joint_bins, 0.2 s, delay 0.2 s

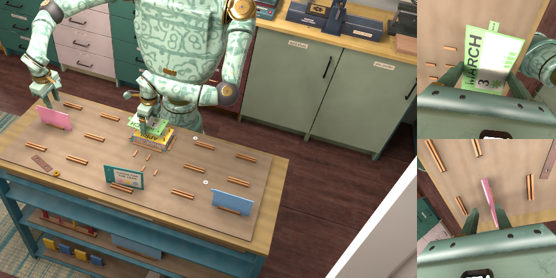R joints 49 58 -55 92 109 -110 -23, 430 -379 149, -10 5 -99, 99 -8 -10, 36. L joints 53 12 -82 98 90 -114 28, 338 -10 94, -1 -1 -100, -100 3 1, 94. Torso joints 454. Base. Camera 1346 462 1166, -68 -15 -72, -31 95 10

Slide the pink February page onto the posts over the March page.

125 131 130 128 123 134 121 84 128 128 128 127 127 128 127 218 128 128 128 128
